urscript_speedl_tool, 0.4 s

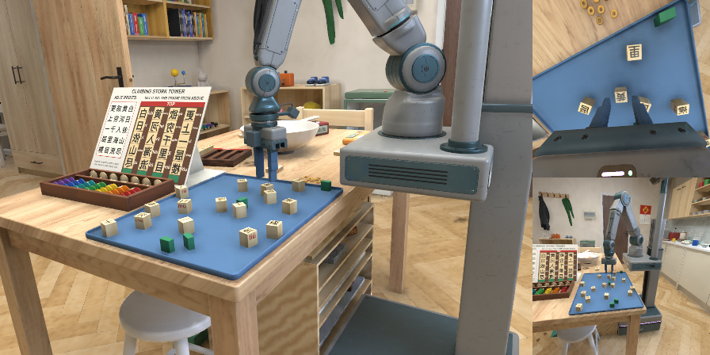R -13 274 959, -1 100 0, 63 0 -77, 38. Base. Camera 334, -1 28 96, 100 5 0

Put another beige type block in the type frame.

speedl(in_tool([0.000, 0.000, 0.041, 0.00, 0.00, 0.00]), a=5)
rq_move(167)
set_base([0.000, 0.000, 0.000])
